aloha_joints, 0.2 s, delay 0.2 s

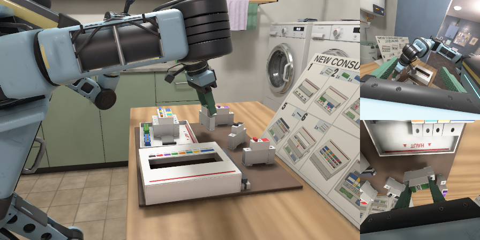R joints 128 18 -100 96 -99 79 -99, 555 -42 102, 32 -1 -95, 3 100 0, 44. L joints 66 26 5 134 -83 78 -1, 402 131 342, 25 -97 -7, -96 -25 7, 110. Torso joints 398. Base. Camera 182 -755 344, 34 88 -33, 93 -36 -1
[1.155, 0.446, 0.080, 2.341, -1.457, 1.358, -0.014, 1.00, 2.235, 0.321, -1.745, 1.676, -1.731, 1.377, -1.732, 0.40, 0.398, 0.000, 0.000, 0.000]

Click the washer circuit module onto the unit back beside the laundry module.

[1.162, 0.447, 0.080, 2.341, -1.456, 1.359, -0.009, 1.00, 2.297, 0.285, -1.757, 1.798, -1.681, 1.558, -1.017, 0.32, 0.397, 0.000, 0.000, 0.000]
